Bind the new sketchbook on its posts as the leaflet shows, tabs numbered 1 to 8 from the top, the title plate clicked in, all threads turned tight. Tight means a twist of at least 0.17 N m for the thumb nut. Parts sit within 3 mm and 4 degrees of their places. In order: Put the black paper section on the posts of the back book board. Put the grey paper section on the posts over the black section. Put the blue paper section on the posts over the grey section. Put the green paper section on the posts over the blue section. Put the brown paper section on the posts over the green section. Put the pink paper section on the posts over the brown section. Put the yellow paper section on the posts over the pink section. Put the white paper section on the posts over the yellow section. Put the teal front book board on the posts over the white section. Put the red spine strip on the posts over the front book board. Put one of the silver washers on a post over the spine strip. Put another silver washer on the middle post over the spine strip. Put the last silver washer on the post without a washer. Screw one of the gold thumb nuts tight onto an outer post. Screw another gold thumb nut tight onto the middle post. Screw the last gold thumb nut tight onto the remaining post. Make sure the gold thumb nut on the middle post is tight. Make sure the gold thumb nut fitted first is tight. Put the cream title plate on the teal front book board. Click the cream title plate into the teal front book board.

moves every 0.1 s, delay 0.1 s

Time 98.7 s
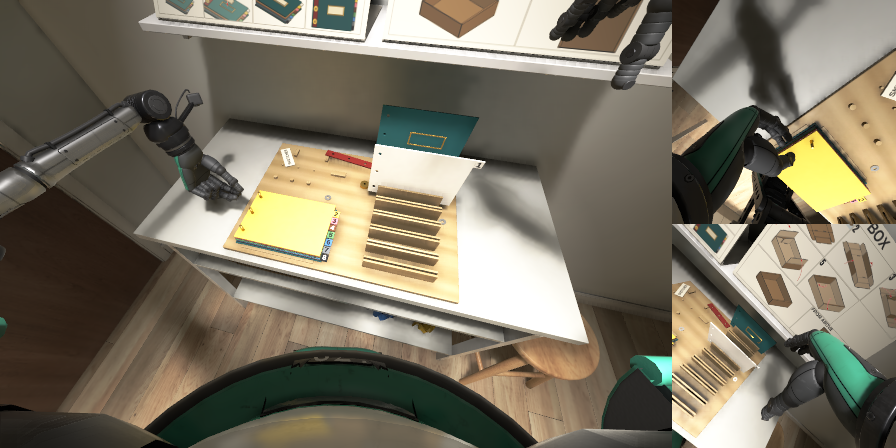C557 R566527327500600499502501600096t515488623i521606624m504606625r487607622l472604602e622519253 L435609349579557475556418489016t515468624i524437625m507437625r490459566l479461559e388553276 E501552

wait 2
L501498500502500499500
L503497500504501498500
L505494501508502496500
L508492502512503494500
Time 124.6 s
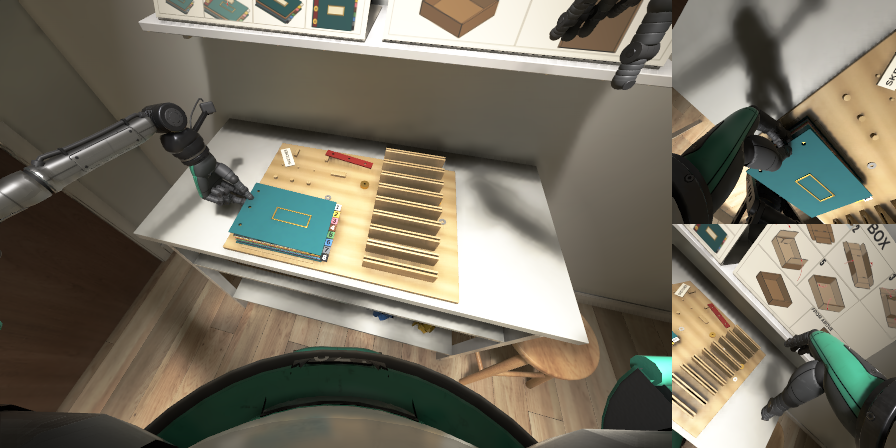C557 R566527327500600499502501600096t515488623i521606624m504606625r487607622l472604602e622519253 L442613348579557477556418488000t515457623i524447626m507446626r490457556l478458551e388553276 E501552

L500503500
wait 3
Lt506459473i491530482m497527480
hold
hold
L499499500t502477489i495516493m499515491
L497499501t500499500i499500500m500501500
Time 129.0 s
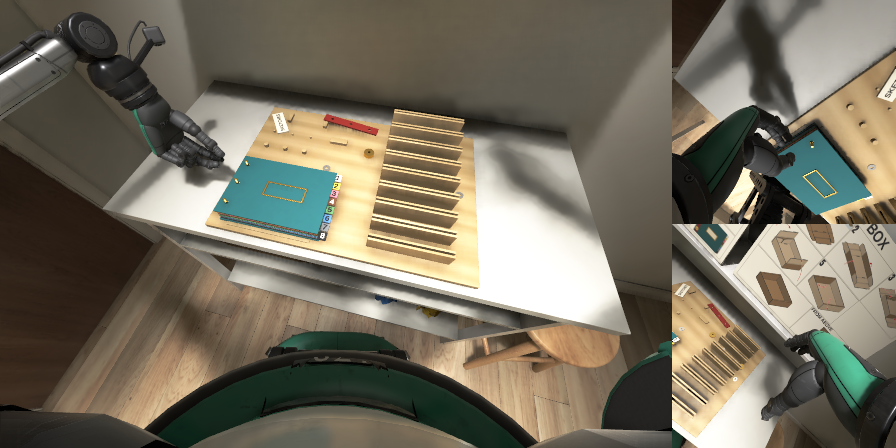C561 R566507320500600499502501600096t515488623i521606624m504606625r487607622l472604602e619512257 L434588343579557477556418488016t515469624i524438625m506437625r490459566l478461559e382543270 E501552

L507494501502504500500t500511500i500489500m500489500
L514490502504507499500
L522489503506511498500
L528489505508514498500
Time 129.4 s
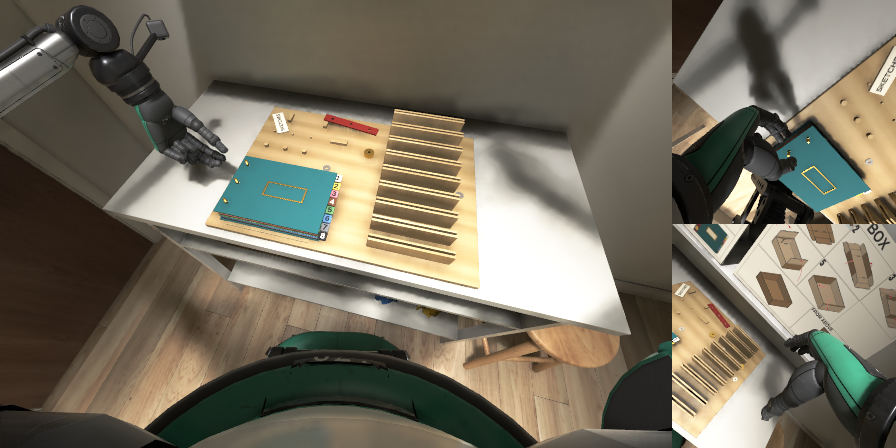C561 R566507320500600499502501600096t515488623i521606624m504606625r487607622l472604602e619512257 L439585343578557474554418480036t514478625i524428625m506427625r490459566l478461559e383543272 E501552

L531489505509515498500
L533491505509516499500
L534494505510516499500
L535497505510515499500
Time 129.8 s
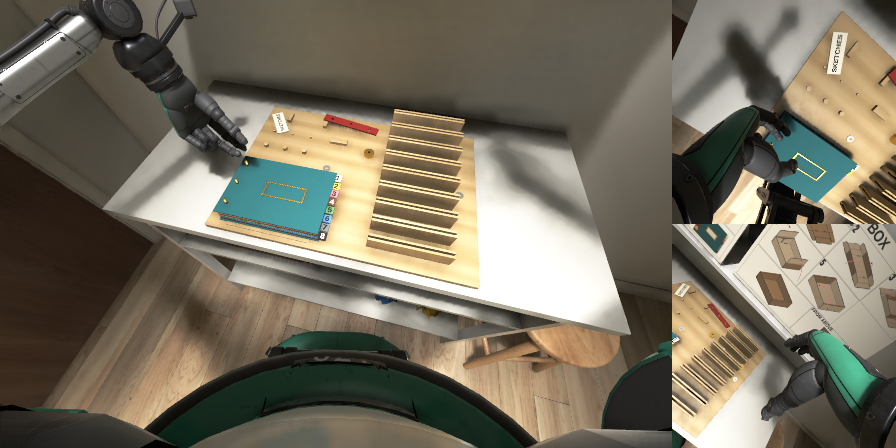C561 R566507320500600499502501600096t515488623i521606624m504606625r487607622l472604602e619512257 L452581345572560464545421458038t514480624i524427625m506426625r490459566l478461559e388544278 E501552

L535499505510515500500
L535500505510515500500
L536499505510515500500
L536498504510515501500
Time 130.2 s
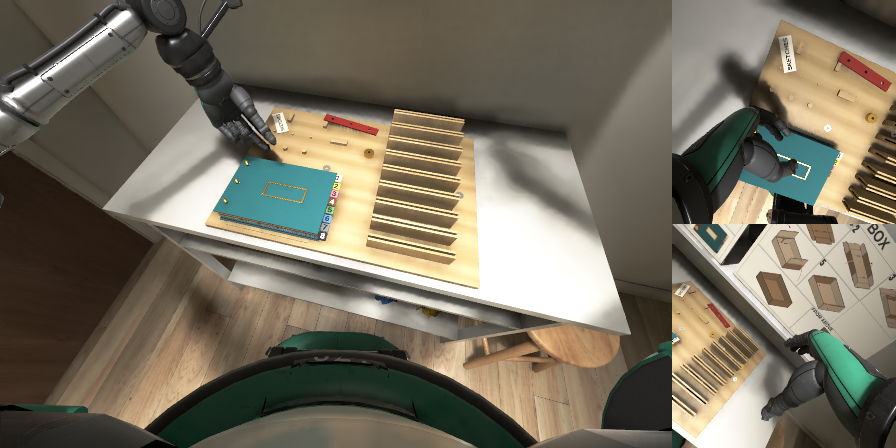C561 R566507320500600499502501600096t515488623i521606624m504606625r487607622l472604602e619512257 L466581347563565458533429438038t514480624i524427625m506426625r490459566l478461559e395546285 E501552

L535497504511515502500
L534496505511515502500e518496515
L533496506511514502500
L530498509511513503500
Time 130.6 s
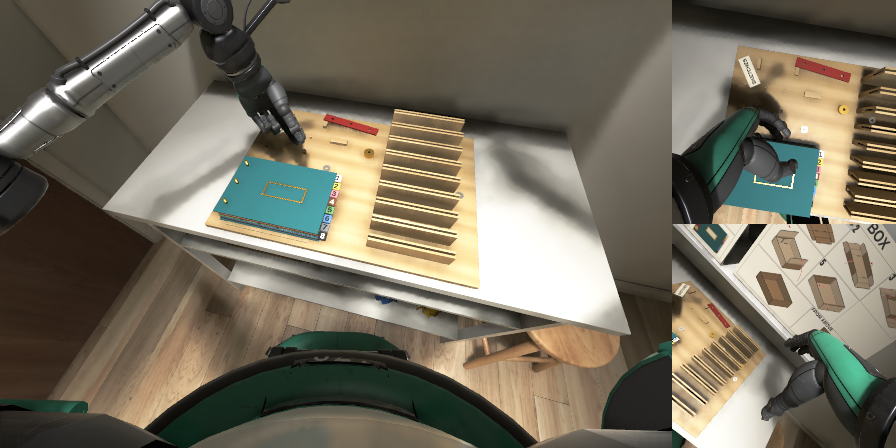C561 R566507320500600499502501600096t515488623i521606624m504606625r487607622l472604602e619512257 L480579349551574456519440422038t514480624i524427625m506426625r490459566l478461559e403545291 E501552

L526501514512513505500
L519505520512513506500
L514509525512512506500
L511512528513512506500
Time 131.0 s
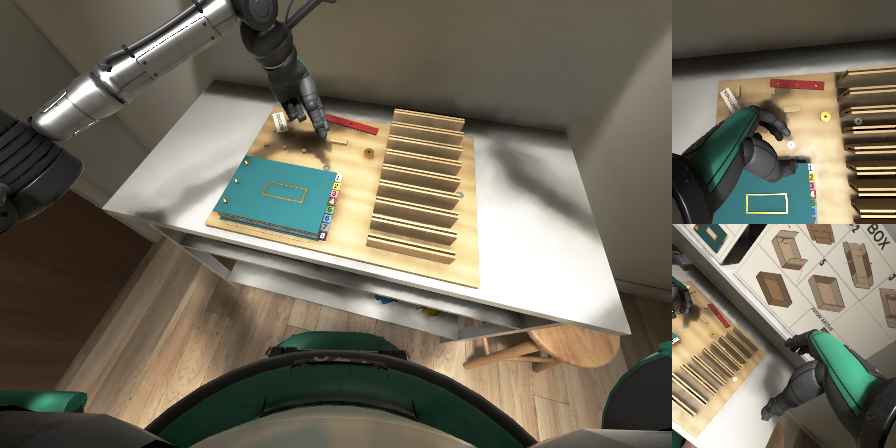C561 R566507320500600499502501600096t515488623i521606624m504606625r487607622l472604602e619512257 L490581356536584460507455411038t514480624i524427625m506426625r490459566l478461559e413544297 E501552

L510512530513512506500
L509512530513512506500
L509513530513511506500
L509513529513511506500
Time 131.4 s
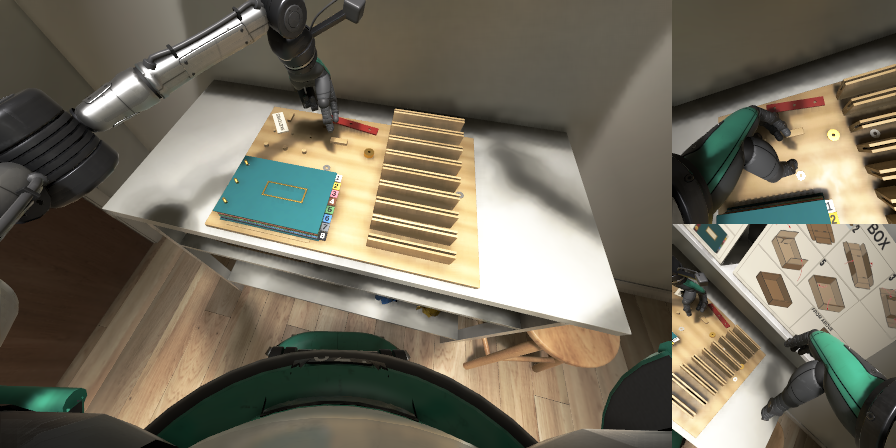C561 R566507320500600499502501600096t515488623i521606624m504606625r487607622l472604602e619512257 L493587369522593471494472404038t514480624i524427625m506426625r490459566l478461559e422544300 E501552

L509513529513512506500
L509513530513512507500
L509513530513511506500e522498504
L508512527513510506500
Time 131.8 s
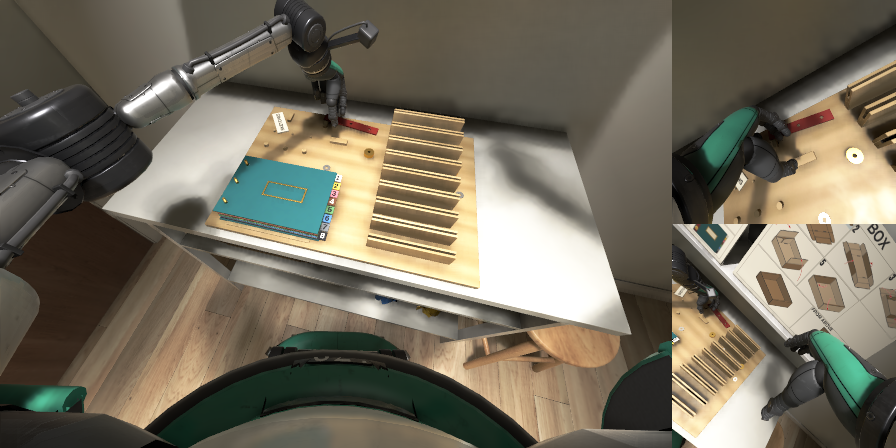C561 R566507320500600499502501600096t515488623i521606624m504606625r487607622l472604602e619512257 L496592381510598484481486403038t514480624i524427625m506426625r490459566l478461559e429544302 E501552

L506511523511509505500
L504509514508507504500
L501507505505504502500
L500504500503501501500
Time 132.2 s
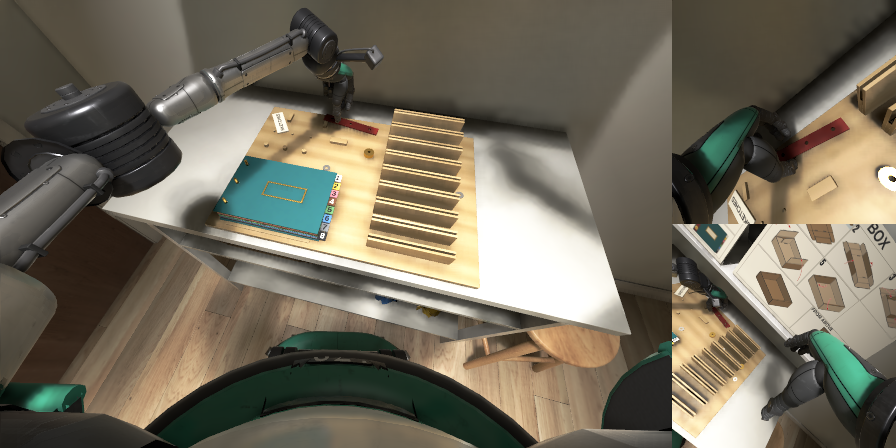C561 R566507320500600499502501600096t515488623i521606624m504606625r487607622l472604602e619512256 L499597391500600499467499406038t514480624i524427625m506426625r490459566l478461559e437544303 E501552

hold
hold
hold
hold
hold
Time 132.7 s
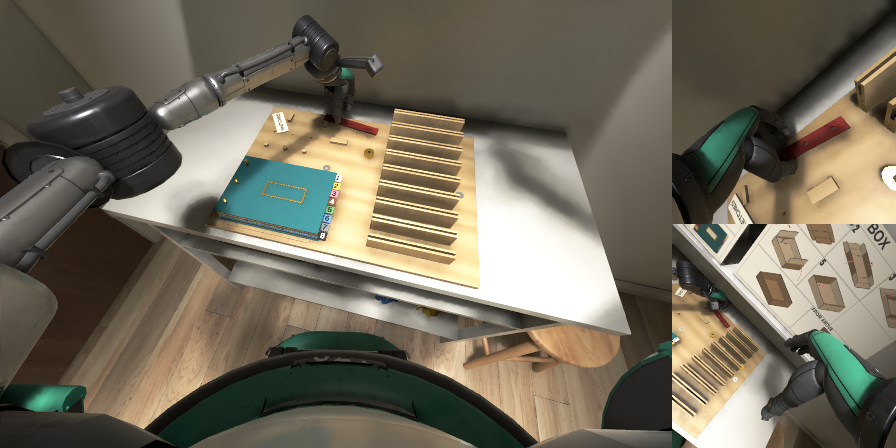C561 R566507320500600499502501600096t515488623i521606624m504606625r487607622l472604602e619512257 L499597391500600500467500406038t514480624i524427625m506426625r490459566l478461559e437545302 E501552

hold
hold
L500499500
hold
hold
L499499500
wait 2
L501503499500501500500
L501508499
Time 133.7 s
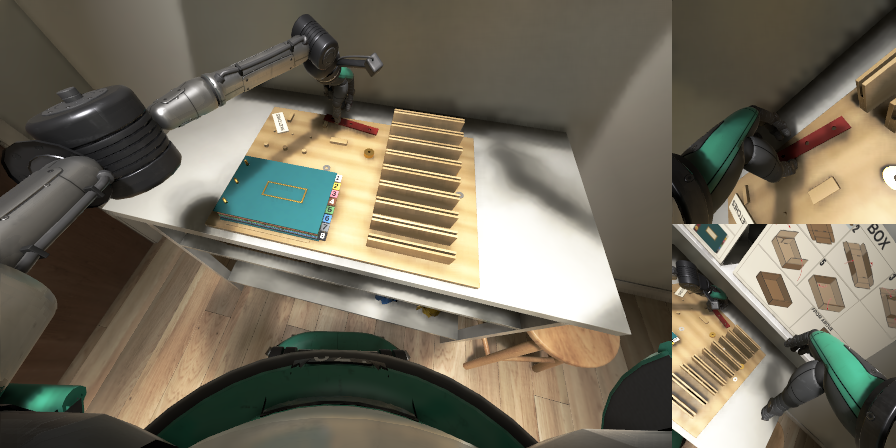C561 R566507320500600499502501600096t515488623i521606624m504606625r487607622l472604602e619512257 L499597391500600500467500406038t514480624i524427625m506426625r490459566l478461559e436545302 E501552

L501510499500501500500
L501510500
L500509500
L500508500
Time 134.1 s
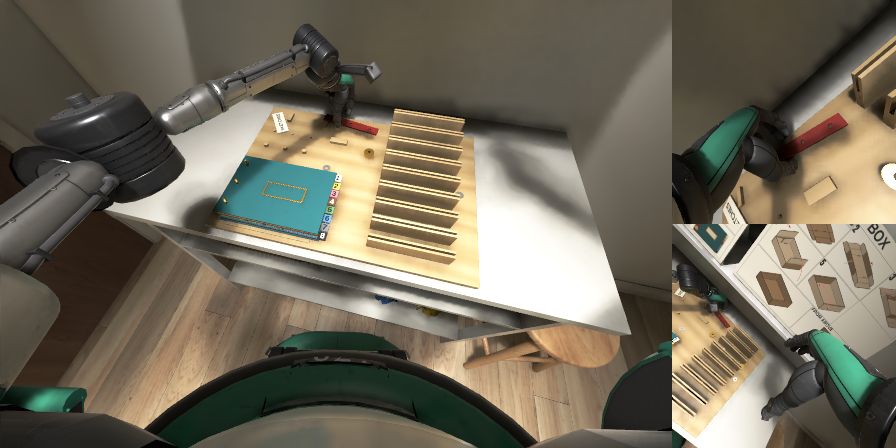C561 R566507320500600499502501600096t515488623i521606624m504606625r487607622l472604602e619512256 L499601391500600500466500406038t514480624i524427625m506426625r490459566l478461559e437546302 E501552

hold
L500501499
Lt501500500
hold
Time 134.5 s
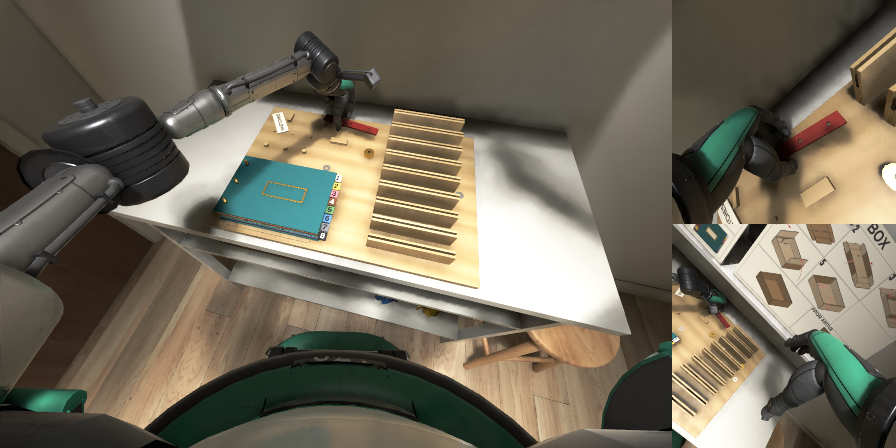C561 R566507320500600499502501600096t515488623i521606624m504606625r487607622l472604602e619512257 L499603391500600500466500406037t514479624i524427625m506426625r490459566l478461559e438547302 E501552

hold
L500501500
L500502500
hold
Li499499500
Lt502501500
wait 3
L500501500i500499500
hold
hold
Lt501496500i500504500m500505500
Lt500496500
Li500504500m500505500
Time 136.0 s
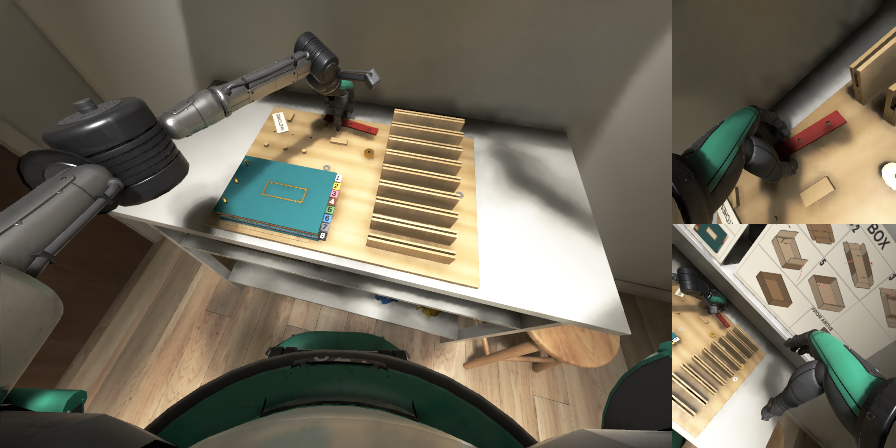C561 R566507320500600499502501600096t515488623i521606624m504606625r487607622l472604602e619512257 L499603391500600500466500406036t515479624i523428625m506429625r490459566l478461559e438547302 E501552

Lt500495500i500504500m500505500
Li500504500m500505500
Lt500495500i500504500m500505500
Lt500494500i500504500m500505500
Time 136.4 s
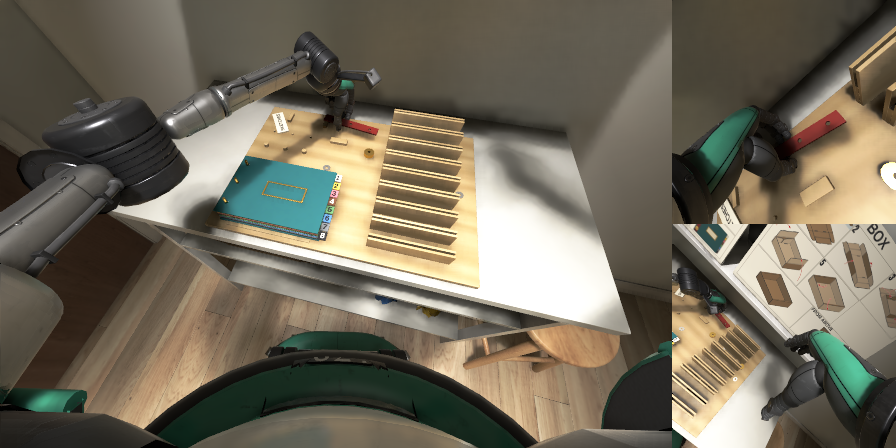C561 R566507320500600499502501600096t515488623i521606624m504606625r487607622l472604602e619512257 L499603391500600500466500406028t515478625i523434625m506435625r490459566l478461559e438547302 E501552

Lt500493500i500504500m500505500
Lt501492499i500504500m500505500
Lt501490499i500505500m500505500
Lt501495499i500505500m500501499
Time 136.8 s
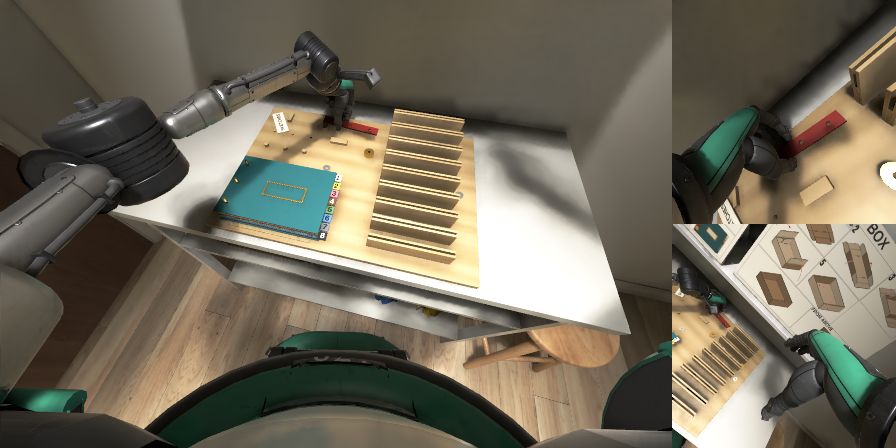C561 R566507320500600499502501600096t515488623i521606624m504606625r487607622l472604602e619512257 L499603391500600500466500406022t515476625i523438625m506440626r490459566l478461559e438547302 E501552

Lt500494499i500501500m500502499
Lt501487497i500502499m500505498r500500499
Lt502481495i499505498m500508497r500500497l501500498
Lt502477494i499508497m499509496
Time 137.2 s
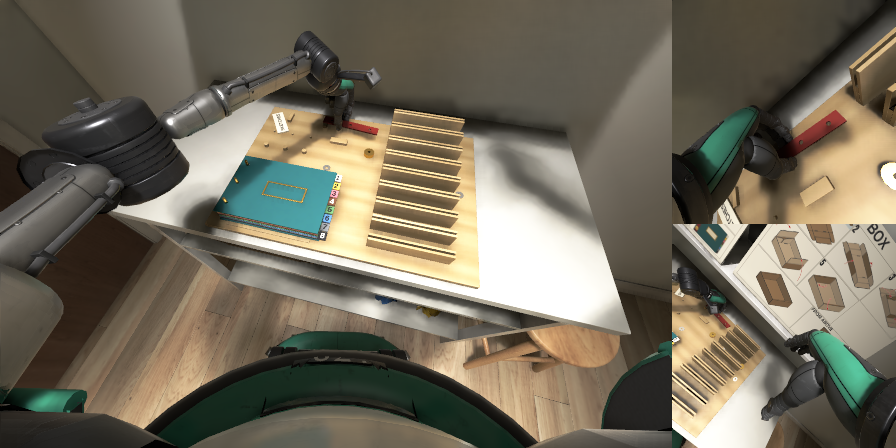C561 R566507320500600499502501600096t515488623i521606624m504606625r487607622l472604602e619512257 L499603391500600500466500406020t515476625i524439626m507441626r490459565l478461559e438547302 E501552

Lr500500497l501499497
L500498501m499510496r500500497
L499492501r500500497l501500498
L496485497500503500500i498508497r500500497l500500498
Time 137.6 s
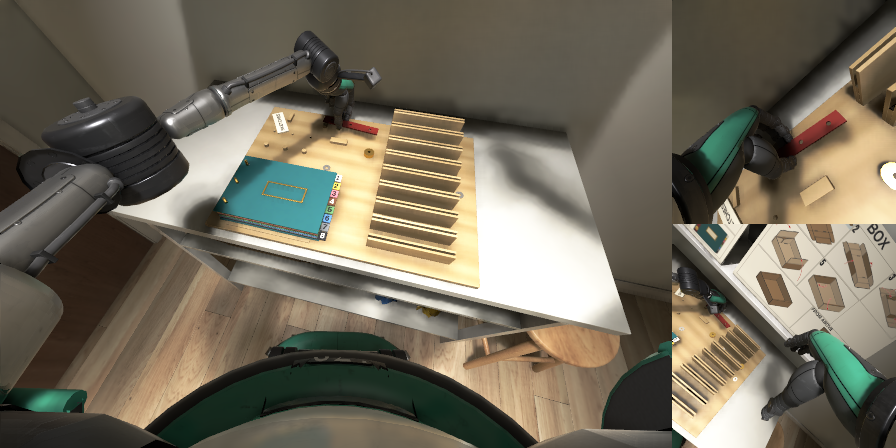C561 R566507320500600499502501600096t515488623i521606624m504606625r487607622l472604602e619512256 L499602391500600500466500406019t515474625i524439625m506441626r490459561l479460555e437547302 E501552

L490481491500509500500
L484479485500514500500r500499497l500500498
L480478482499516500500
L479479481498518500500r500499498l500499498e467493494
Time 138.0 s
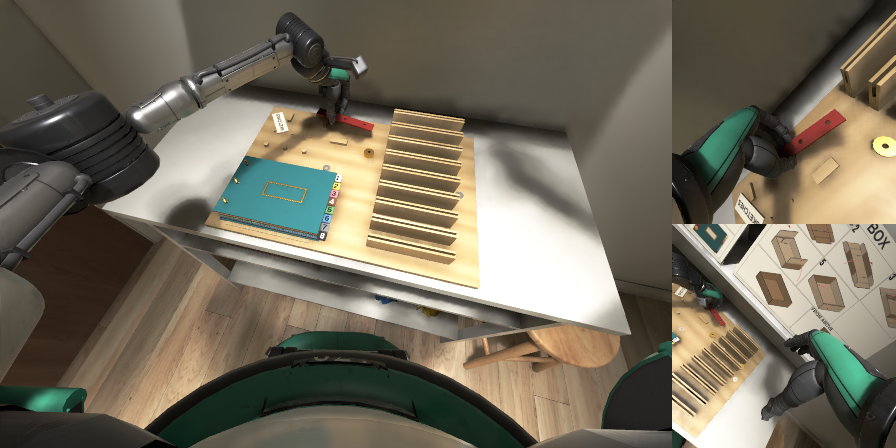C561 R566507320500600499502501600096t515488623i521606624m504606625r487607622l472604602e619512257 L493593386499600500451500413019t515474625i523439625m506441626r490459558l479460553e426545301 E501552

L479481481498519500500e469493493
L478483480499519500500r499499498e471496491
L477486479499518499500e473499489
L476491477498518499500r499499499l500499499e474500488
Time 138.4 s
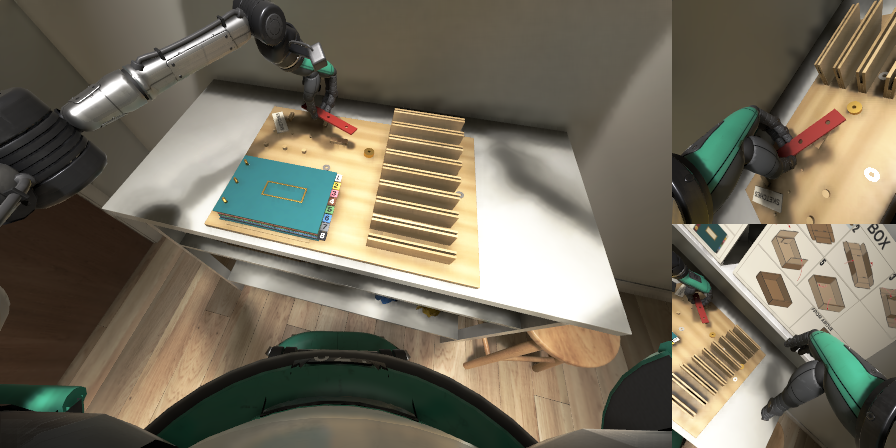C561 R566507320500600499502501600096t515488623i521606624m504606625r487607622l472604602e619512256 L485587378499600500432499427019t515474625i523439625m506441626r490458556l479459552e416543298 E501552

L475496477498519499500
L474500476498519500500
L474500476499519500500
L474500476499519499500
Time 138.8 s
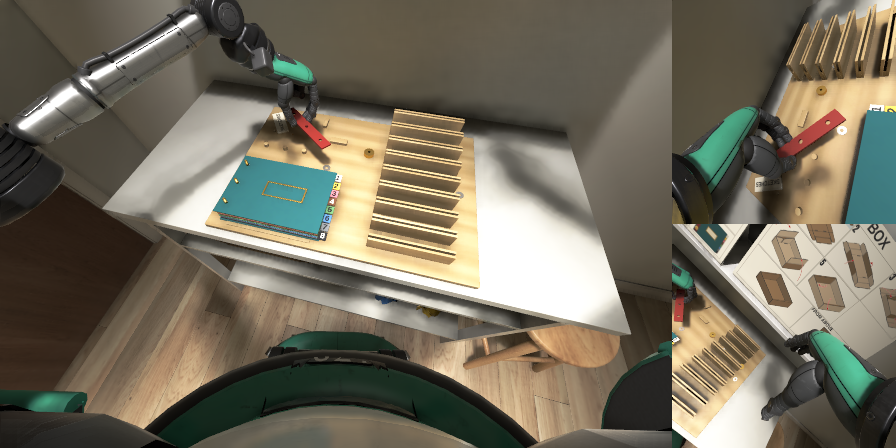C561 R566507320500600499502501600096t515488623i521606624m504606625r487607622l472604602e619512256 L474585367499600499413499451019t515474625i523439625m506441626r489457556l478458551e403544291 E501552

L474500476498518499500
L474499476498518499500
L474500476498519500500
L474500476498519500500
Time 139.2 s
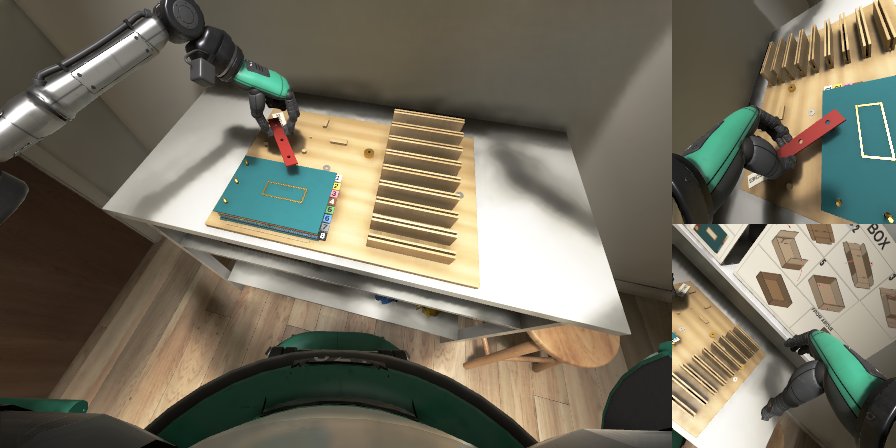C561 R566507320500600499502501600096t515488623i521606624m504606625r487607622l472604602e619512257 L463585357500600497403499475019t515474625i523439625m506441626r489457556l478458551e395545285 E501552

L474499476498519499500
L474498476499518499500
L474499476498518500500
L475498477498518500500
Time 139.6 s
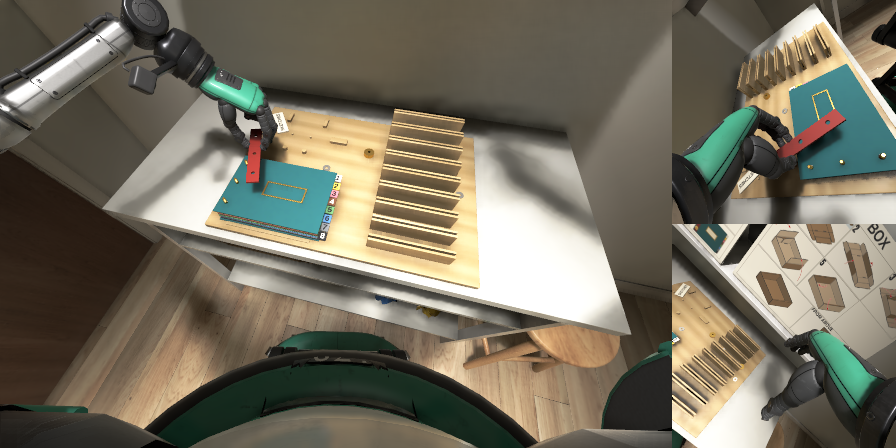C561 R566507320500600499502501600096t515488623i521606624m504606625r487607622l472604602e619512257 L452585347499600497400499501019t515474625i523439625m506441626r489457556l478458551e390545280 E501552

L477498480498517499500
L483501485499513499500e493495494
L491505492499509500500t501480494m499511495e498498498
L497506497499505500500e501501501
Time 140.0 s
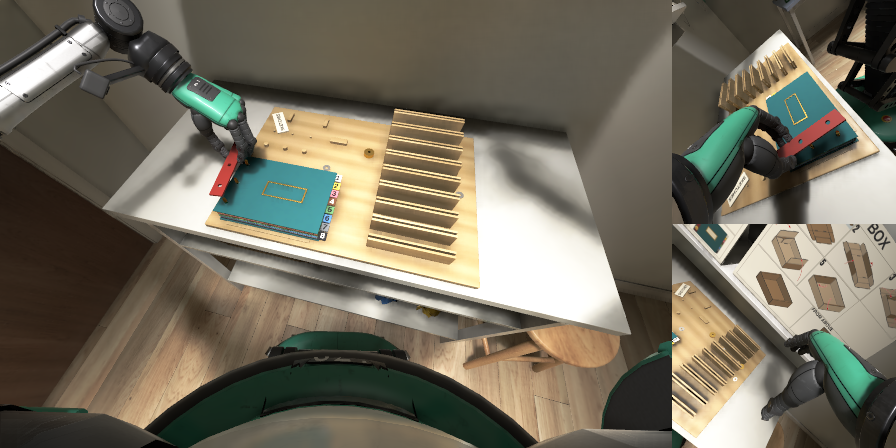C561 R566507320500600499502501600096t515488623i521606624m504606625r487607622l472604602e619512257 L445585340499600496402500521019t515474625i523439625m506441626r489457556l478458551e387544277 E501552

hold
hold
hold
hold
hold
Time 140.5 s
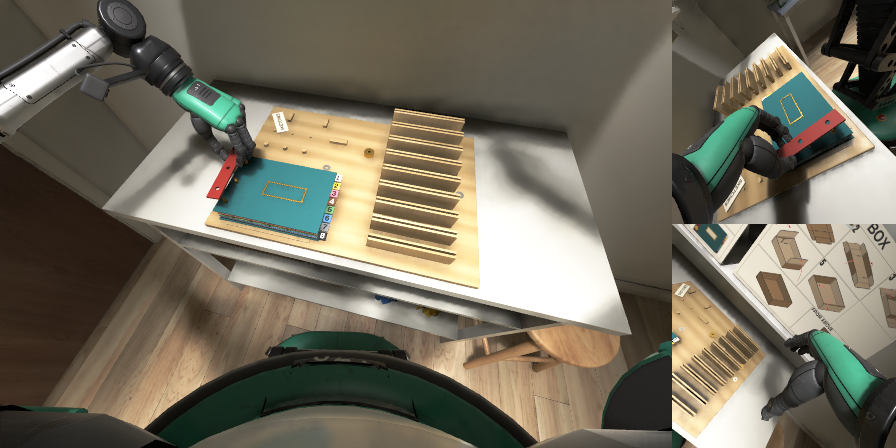C561 R566507320500600499502501600096t515488623i521606624m504606625r487607622l472604602e619512257 L445586340499600495403500522019t515474625i523439625m506441626r489457556l478458551e387544277 E501552

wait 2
L501502499500501500500
L501504499500502500500
L501507499501504499500
L502509498501505498500
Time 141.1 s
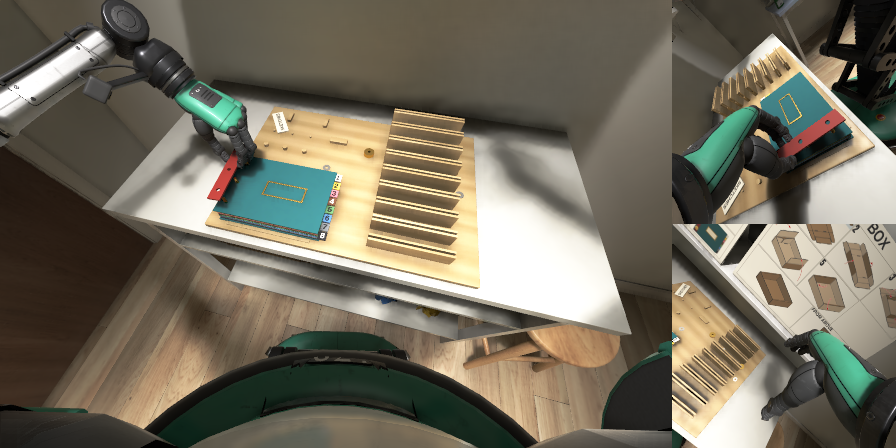C561 R566507320500600499502501600096t515488623i521606624m504606625r487607622l472604602e619512257 L445588340500600496403501525019t515474625i523439625m506441626r489457556l478458551e388545277 E501552

L503510498501504498500
L502508499501503498500
L501507499501502499500t500480495
L500506499
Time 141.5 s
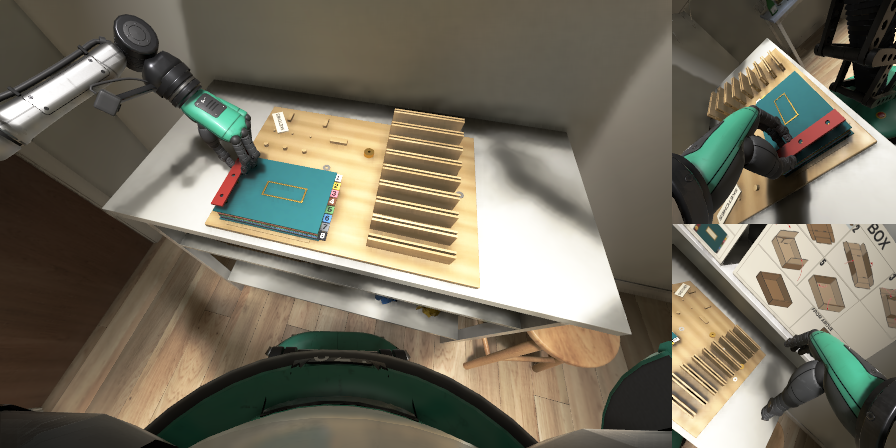C561 R566507320500600499502501600096t515488623i521606624m504606625r487607622l472604602e619512257 L446591339502600497405503530019t515474625i523439625m506441626r489457556l478458551e388547277 E501552

L500505500
L500503500
L500502500
hold
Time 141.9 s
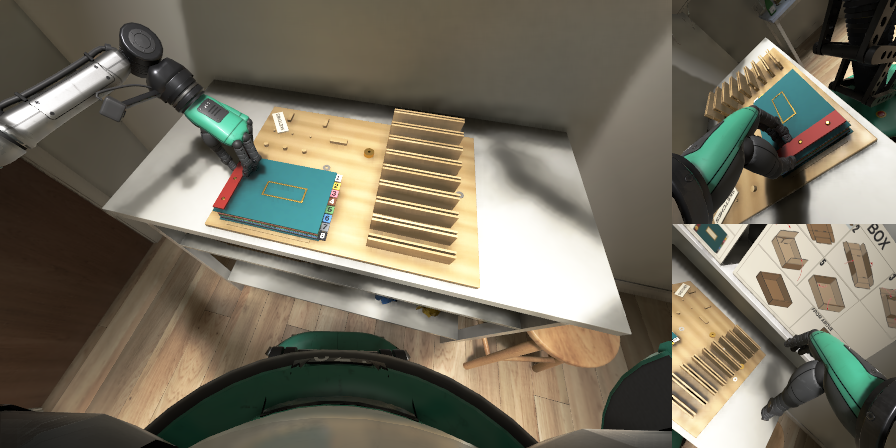C561 R566507320500600499502501600096t515488623i521606624m504606625r487607622l472604602e619512257 L446593339502600497405503530019t514474625i523440625m506441626r489457556l478458551e388547277 E501552

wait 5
L500500500
L500501500500499501500
L500503500
L500504499
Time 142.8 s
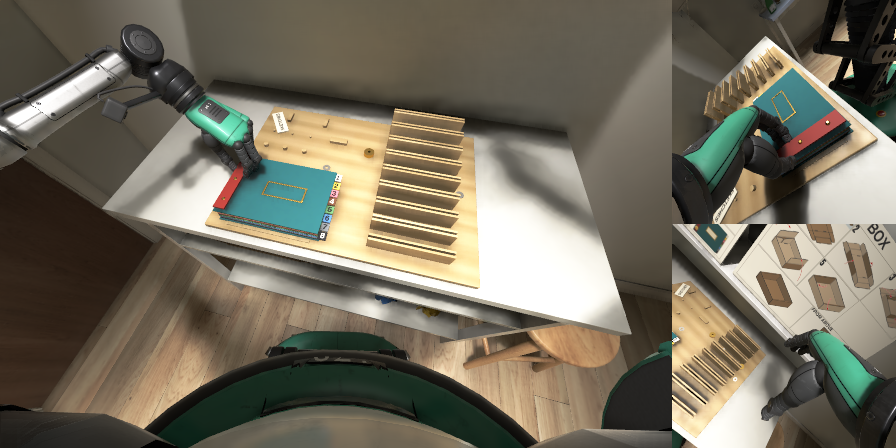C561 R566507320500600499502501600096t515488623i521606624m504606625r487607622l472604602e619512257 L446594340501600497404502529019t514474625i523440625m506441626r489457556l478458551e388547277 E501552

L500504499
L500505500
hold
L499504500
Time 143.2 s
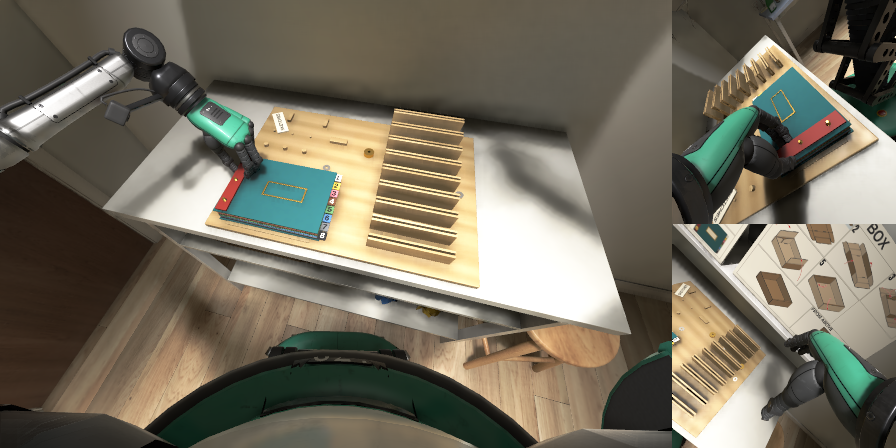C561 R566507320500600499502501600096t515488623i521606624m504606625r487607622l472604602e619512257 L446594340501600498404502529019t514475625i523440625m506442625r489457556l478458551e388548277 E501552

hold
hold
Lt501478494m500509497
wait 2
L499502500499500502500
L500501500498500502500
L500499499498500502500
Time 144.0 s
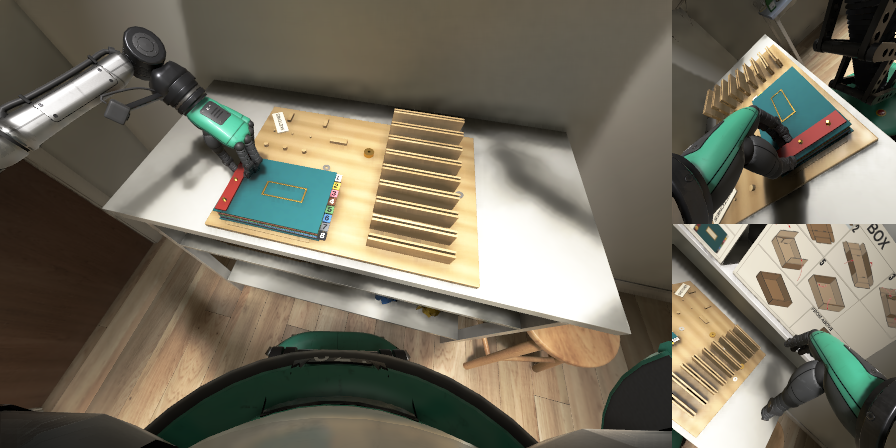C561 R566507320500600499502501600096t515488623i521606624m504606625r487607622l472604602e619512257 L446594340500600497404501529019t514474625i523440625m506441625r489457556l478458551e389548278 E501552

L500498499498500502500
hold
hold
L500499500t502479494m499511495
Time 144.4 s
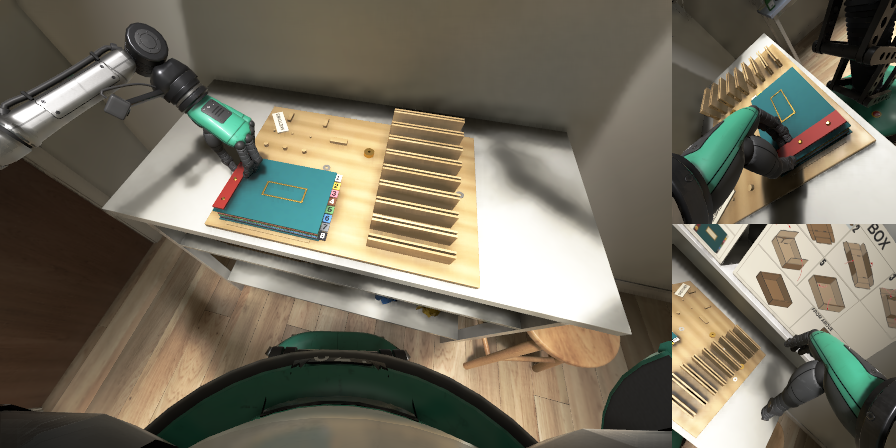C561 R566507320500600499502501600096t515488623i521606624m504606625r487607622l472604602e619512257 L446594339498600495404500529019t514474625i523440625m506441626r489457556l478458551e389547278 E501552

hold
hold
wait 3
L500500499501499500500
L500500499502499499500
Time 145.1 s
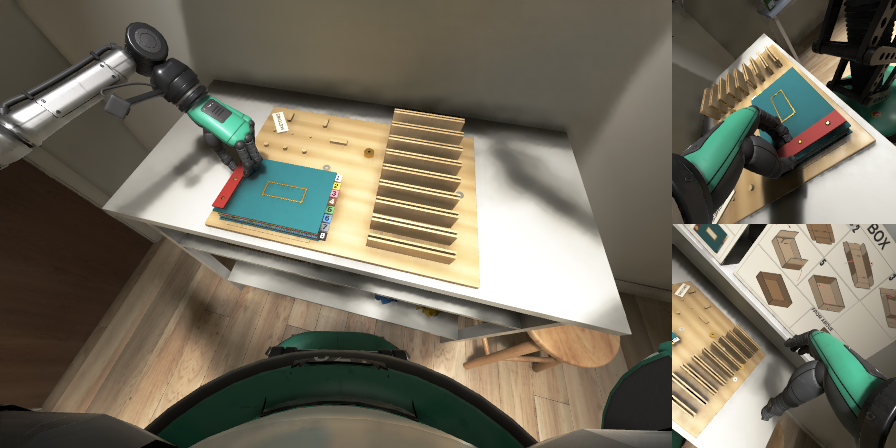C561 R566507320500600499502501600096t515488623i521606624m504606625r487607622l472604602e619512257 L446594339498600495404500529019t514474625i523440625m506441626r489457556l478458551e389547278 E501552

hold
L500500500502499499500
L500501500
hold
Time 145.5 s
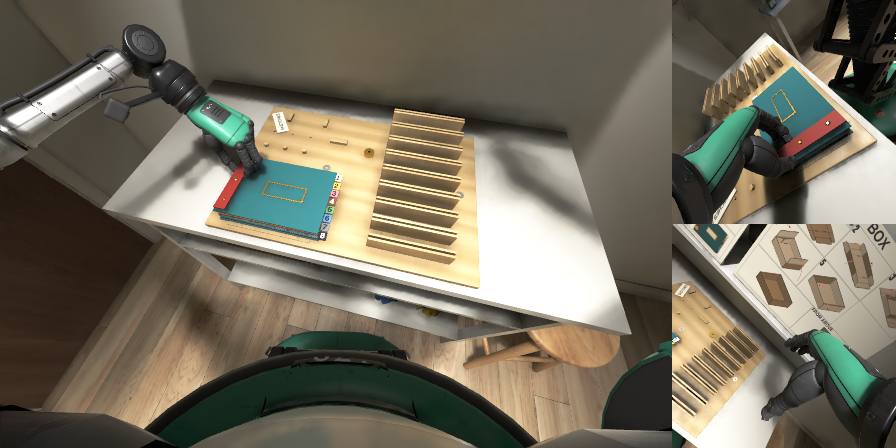C561 R566507320500600499502501600096t515488623i521606624m504606625r487607622l472604602e619512257 L446594339500600498404500528019t514474625i523440625m506441626r489457556l478458551e388547277 E501552

L500501500
hold
L500502500
hold
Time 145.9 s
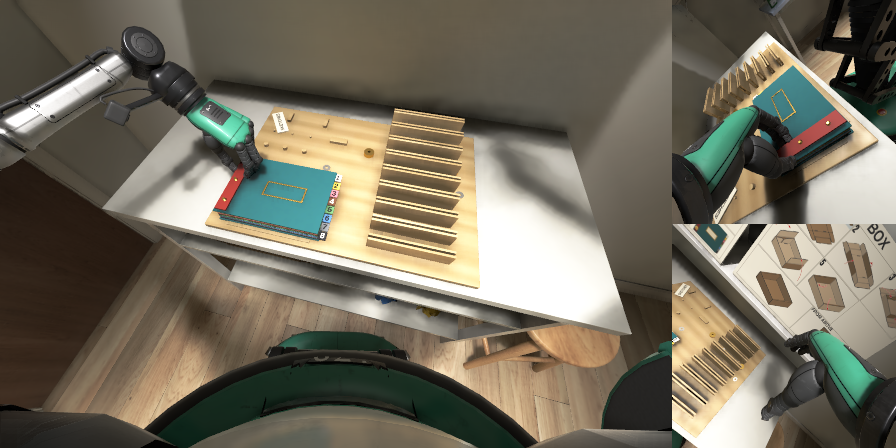C561 R566507320500600499502501600096t515488623i521606624m504606625r487607622l472604602e619512257 L446594339500600498404500528019t514474625i523440625m506441626r489457556l478458551e388547277 E501552

hold
L499502500
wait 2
L500502500
hold
L500503500
L499505500
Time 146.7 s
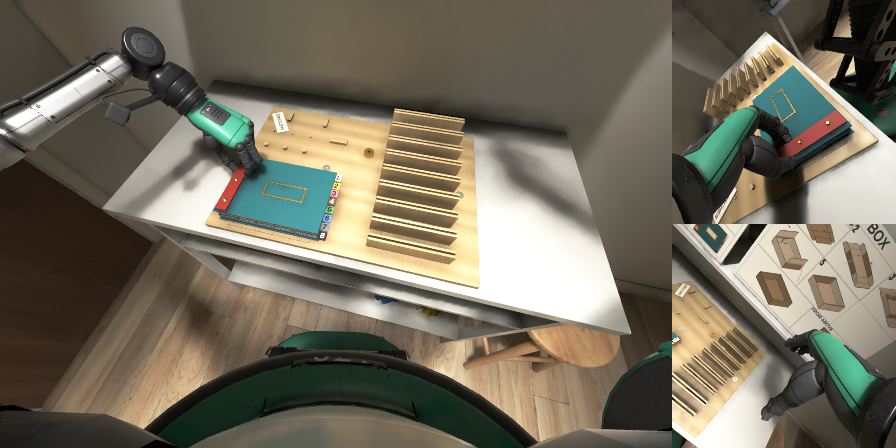C561 R566507320500600499502501600096t515488623i521606624m504606625r487607622l472604602e619512257 L446594339500600498404500528019t514474625i523440625m506441625r489457556l478458551e388548277 E501552

hold
L499504500499500500500
hold
hold
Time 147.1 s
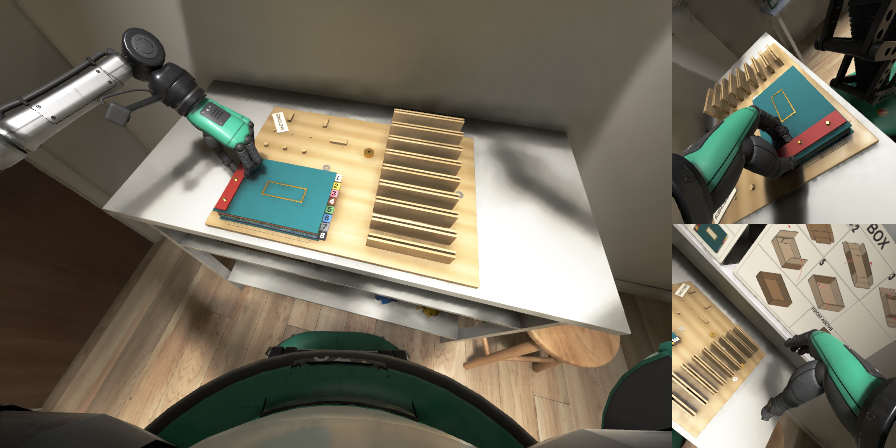C561 R566507320500600499502501600096t515488623i521606624m504606625r487607622l472604602e619512257 L446594340501600498404501528019t514474625i523440625m506441625r489457556l478458551e388548277 E501552

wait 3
L499502500
L500501500
L500499500499500501500
L500498500
L500498500
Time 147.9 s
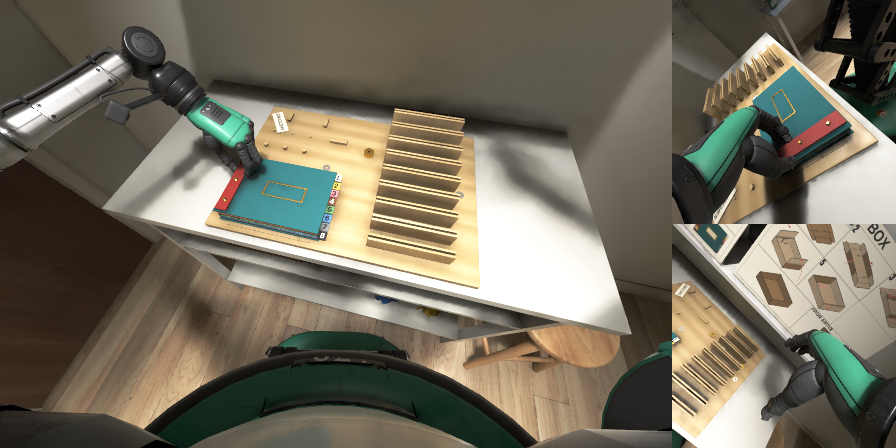C561 R566507320500600499502501600096t515488623i521606624m504606625r487607622l472604602e619512257 L446594339500600497404501528019t514474625i523440625m506441626r489457556l478458551e388548277 E501552

L500498500
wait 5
L500500500
L500501500
Lt503479493i500507498
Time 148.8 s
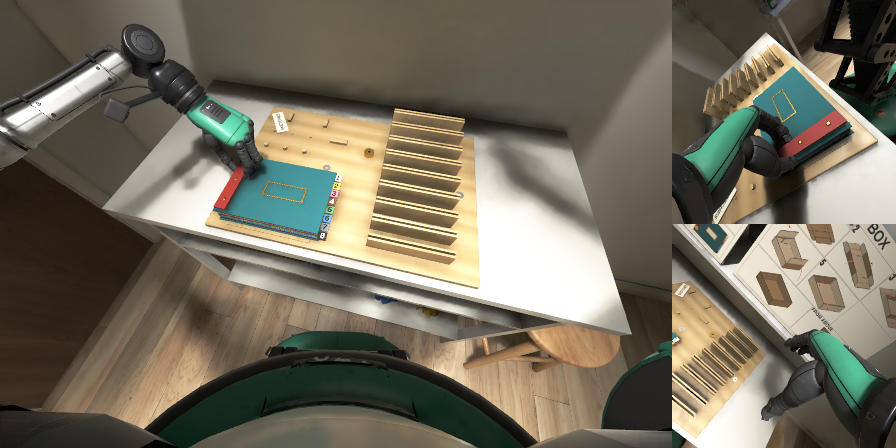C561 R566507320500600499502501600096t515488623i521606624m504606625r487607622l472604602e619512257 L446594340500600497404500528019t514474625i523440625m506441626r489457556l478458551e388548277 E501552

L500501499
L500501499
L501501500
L500502500
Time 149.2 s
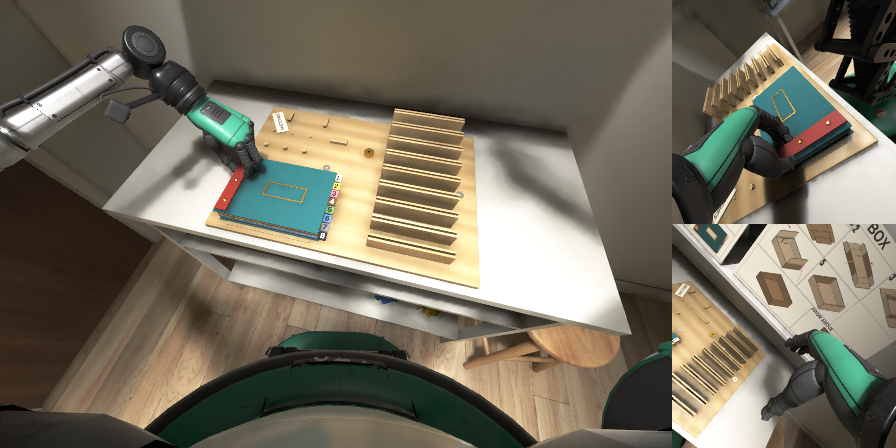C561 R566507320500600499502501600096t515488623i521606624m504606625r487607622l472604602e619512257 L446594340500600497404500528019t515474625i524440625m506441626r489457556l478458551e388548277 E501552

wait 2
L499502501
L499502500
hold
L499502499
hold
